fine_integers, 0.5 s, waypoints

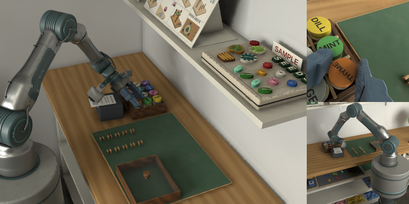R 638 -164 74, 9 -70 -70, -99 -13 0, 41. Base. Camera -811 -1006 1201, 74 39 -56, 47 -88 1
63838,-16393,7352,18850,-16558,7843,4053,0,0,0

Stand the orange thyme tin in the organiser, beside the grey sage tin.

63777,-16416,7268,18858,-16554,7784,5555,71,33,0
